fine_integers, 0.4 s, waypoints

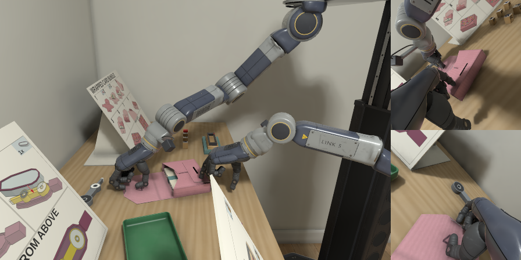R 643 -164 1, 6 0 -100, 100 -3 6, 14, tips 17 26 107, 17 66 107, 6 43 75, -10 40 67, -22 39 60. L 409 -78 38, 15 -12 -98, -79 59 -19, 53, tips 15 0 125, 15 -93 126, 6 -44 74, -10 -40 66, -21 -39 59. Base. Camera 702 508 430, -33 -88 -35, -94 35 2
64301,-16432,61,22279,21515,695,1374,1697,2616,10659,1734,6638,10738,626,4343,7464,-971,4020,6662,-2161,3920,5993,40898,-7817,3788,-13670,27225,-2630,5308,1485,-22,12455,1472,-9288,12616,640,-4371,7434,-963,-4026,6588,-2120,-3949,5920,0,0,0

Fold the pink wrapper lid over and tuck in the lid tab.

65192,-17301,553,22671,21897,-205,1436,1706,2646,10681,1673,6744,10754,623,4346,7476,-975,4095,6611,-2148,3921,6002,40841,-7764,3327,-13736,27296,-2377,5268,1508,-5,12453,1472,-9288,12516,640,-4378,7383,-968,-4029,6614,-2100,-3952,5929,7,0,1
